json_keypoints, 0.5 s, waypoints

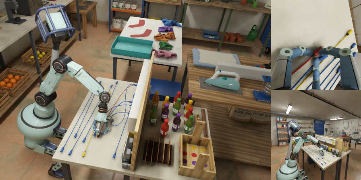R 467 -229 8, -1 -56 -83, -87 -41 29, 19, tips 0 -18 133, 16 9 132, -14 10 131. Base. Camera 792 -1214 1165, -9 79 -60, 98 17 8
{"arm": {"points": [468.4, -162.0, 107.4, 484.2, -220.8, 2.1, 450.2, -236.9, 13.4], "thumb": [0.0, -17.7, 132.6], "index": [15.7, 8.8, 132.2], "middle": [-14.3, 9.6, 131.2]}, "base": [0.0, 0.0, 0.000]}

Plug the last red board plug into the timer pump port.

{"arm": {"points": [468.1, -162.6, 104.0, 480.4, -223.0, 0.0, 453.7, -235.7, 8.7], "thumb": [0.0, -12.5, 132.4], "index": [11.7, 6.8, 132.2], "middle": [-11.9, 6.9, 131.9]}, "base": [-0.1, 0.0, 0.000]}
